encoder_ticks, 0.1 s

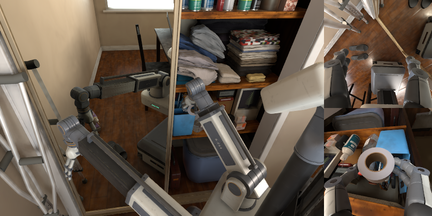R joints 14 130 3 -28 -106 -70, 418 -377 265, 21 -52 -83, 77 61 -19, 70, tips 0 -48 145, 12 40 146, -12 39 146. L joints 0 105 235 0 -105 90, 683 170 123, 0 0 -100, 0 -100 0, 126, tips 0 75 145, 12 -74 147, -12 -74 147. Torso joints 246. Camera 56 428 882, 47 -66 -59, -80 -59 2
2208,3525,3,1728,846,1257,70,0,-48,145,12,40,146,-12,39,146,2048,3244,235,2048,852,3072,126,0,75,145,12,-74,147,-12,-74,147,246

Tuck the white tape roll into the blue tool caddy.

2215,3515,3,1731,871,1247,55,0,-31,144,12,25,145,-12,26,145,2048,3244,235,2048,852,3072,126,0,75,145,12,-74,147,-12,-74,147,246
